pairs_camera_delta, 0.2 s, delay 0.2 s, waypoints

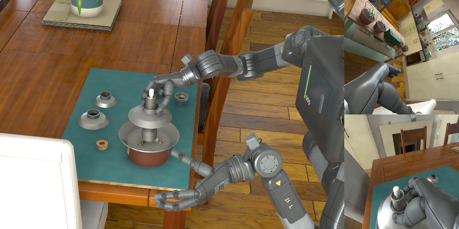R -65 -27 1806, -46 88 -3, -78 -39 49, 29, tips 15 16 124, 15 76 125, 7 45 62, -10 43 56, -22 42 51. L -10 137 1284, -95 -22 23, 31 -80 51, 96, tips 15 12 123, 21 -106 124, 4 -106 125, -13 -107 122, -28 -104 102. Base. Camera 1958, 6 -83 -55

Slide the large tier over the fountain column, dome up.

R: position x=-2 y=+27 z=+18 rotation rx=+0.0 ry=+0.1 rz=+0.0 grip=-15 thumb thumb_x=+1 thumb_y=+21 thumb_z=-4 index index_x=+3 index_y=-20 index_z=-4 middle middle_x=+0 middle_y=+0 middle_z=+0 ring ring_x=+0 ring_y=-1 ring_z=+0 little little_x=+1 little_y=-1 little_z=+1 | L: position x=+0 y=+1 z=+0 | base forward=+0 left=+0 turn_left=+0.0
